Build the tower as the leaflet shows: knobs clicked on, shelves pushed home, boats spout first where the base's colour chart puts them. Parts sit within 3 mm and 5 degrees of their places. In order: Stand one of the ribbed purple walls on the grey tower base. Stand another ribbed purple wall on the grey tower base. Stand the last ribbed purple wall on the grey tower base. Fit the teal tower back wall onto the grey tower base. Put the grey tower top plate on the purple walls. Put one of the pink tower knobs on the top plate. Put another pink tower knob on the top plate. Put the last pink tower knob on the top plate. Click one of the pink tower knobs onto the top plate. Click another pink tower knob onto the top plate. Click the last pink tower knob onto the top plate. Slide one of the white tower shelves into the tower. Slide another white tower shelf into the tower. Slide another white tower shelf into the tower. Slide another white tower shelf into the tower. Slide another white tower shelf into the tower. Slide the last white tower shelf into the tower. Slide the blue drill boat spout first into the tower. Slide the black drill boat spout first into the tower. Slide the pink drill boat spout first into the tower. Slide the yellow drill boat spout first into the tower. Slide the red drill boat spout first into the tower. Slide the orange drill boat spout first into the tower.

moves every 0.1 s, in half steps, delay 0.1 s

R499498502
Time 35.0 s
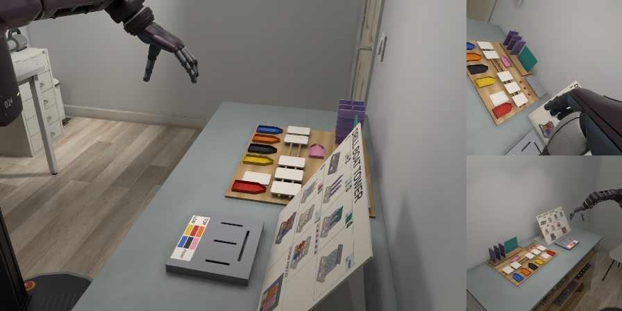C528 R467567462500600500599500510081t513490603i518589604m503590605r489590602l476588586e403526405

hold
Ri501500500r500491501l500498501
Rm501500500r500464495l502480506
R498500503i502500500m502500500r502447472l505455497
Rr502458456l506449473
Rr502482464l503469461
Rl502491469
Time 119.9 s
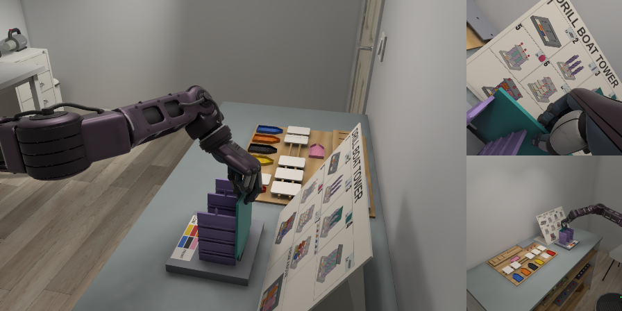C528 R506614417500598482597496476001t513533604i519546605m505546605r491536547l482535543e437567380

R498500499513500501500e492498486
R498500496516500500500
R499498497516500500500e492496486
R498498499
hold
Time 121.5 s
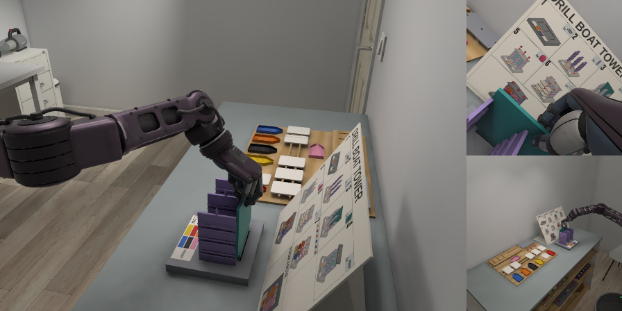C528 R506615417499600497597500477001t512533604i519546605m505546605r491536547l482535543e435567375

R499502502
R499506502
R497510501
R497510501
R497510501
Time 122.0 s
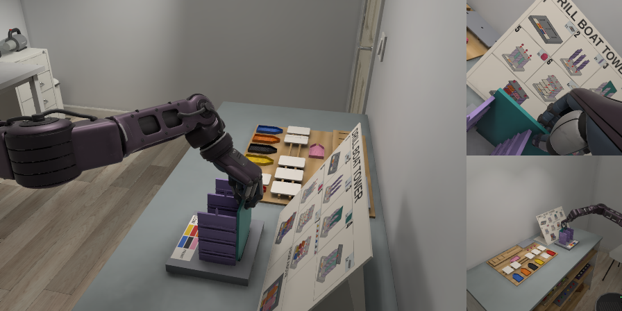C528 R506616417499600497597500477001t512533604i519546605m505546605r491536547l482535543e435567375

R497510501
R497510501
R497510501
R497508501
hold
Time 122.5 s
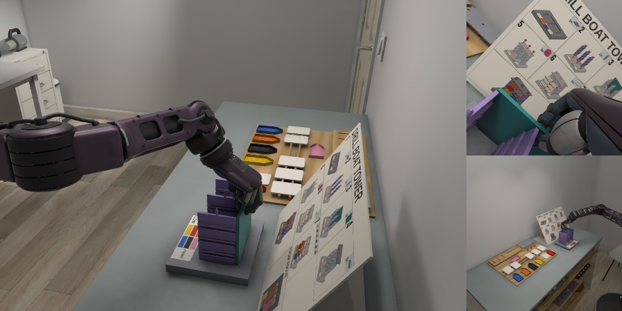C528 R506620416499600496597500477001t512533604i519546605m505546605r491536547l482535543e435569375

hold
R499500502t501507498i500497499m500496498
Rt500502500i500499500m500499500
Rt500499500i500502500m500502500
Rt500497500i500504500m500504500
Rt500493500i500507500m500507500r500500501l500500501
Rr500498503l500498502
R496498502498500499500i500503500r500499502l501497503
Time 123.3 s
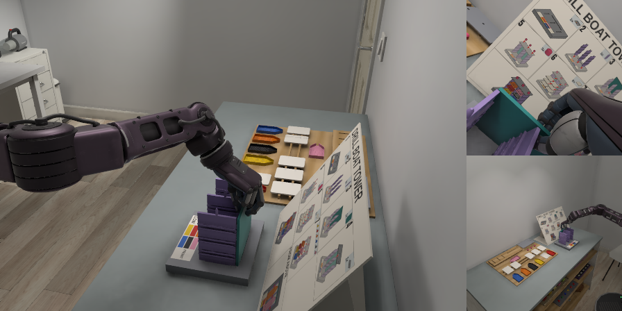C528 R506620417499600497597500477009t512529605i520550605m505550605r491536547l481535543e435569375

Rr500499505l500499503
R497492501l500500502
R498478499l500500501
R498464499r500500502l501500501
R497462501l501500501
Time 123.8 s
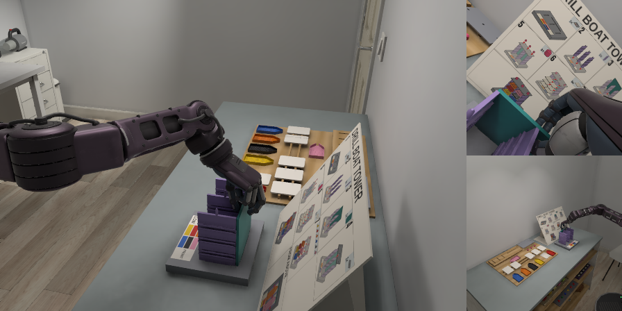C528 R506618417499600496597500477016t512525605i520553605m505554605r491534553l481533547e435569375

R496470502l500500501
R498482503r500500501l500500501
Rl500500501
Rl500500501
Rr500499501l500500501
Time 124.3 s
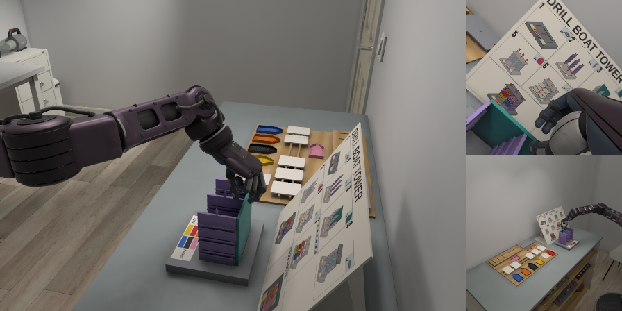C528 R506612417499600496597500477016t512525605i520553605m505554605r491534555l482533549e435567376

Ri500501500
Rt500491501i501513501m500506501r500500502
Rt500471500i500533498m500523501r499503517l501498507
Rt499457492i499546489m499539495r497528538l499509530
Rt499457485i497540485m498546486r497562534l495542537
Rt500471484i498525486r499566515l492571512
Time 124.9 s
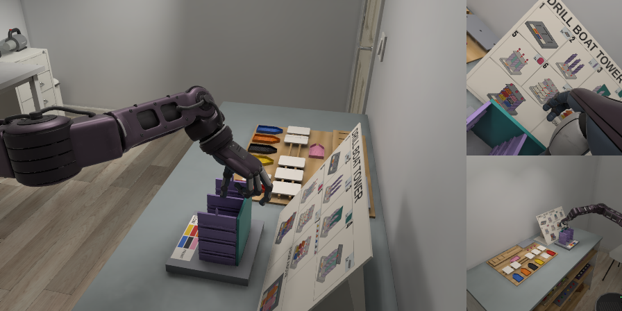C528 R506613417499600496597500477081t512491603i520593600m505585604r490547587l482535571e435567376

Rt501485489r501549494l492560492
Rm500507495l497531482
Rr500509494l500509491
R497496498t501504504i500492507m500491507r500493506l503497503
R495486490t500512509i500488509m500488509r500489509l503492509
